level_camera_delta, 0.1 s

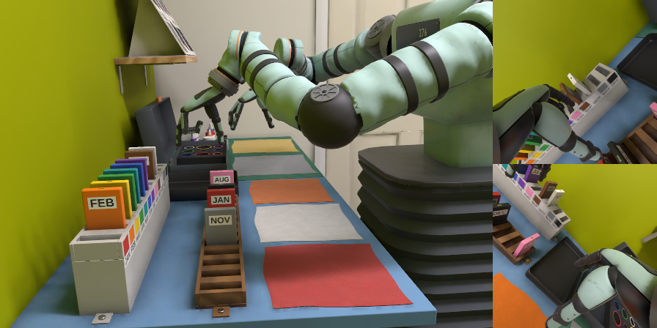R 10 166 1047, 0 100 0, -100 0 -5, 81, tips 13 -10 103, 18 89 104, 3 90 105. L -102 160 826, -1 100 0, 100 1 4, 52, tips 13 5 104, 13 -82 105, 5 -37 62. Base. Camera 345, -1 25 97, 100 3 0

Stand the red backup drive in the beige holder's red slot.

R500500499500500500500t500500500 L527526472500500498499t500500500i500501500m500500499 B500500500
